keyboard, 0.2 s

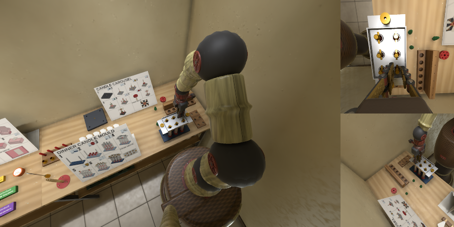R 65 830 479, 0 100 1, -43 -1 90, 21. Base. Camera 1842, 0 87 50, 100 0 0

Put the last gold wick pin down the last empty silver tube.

> r10
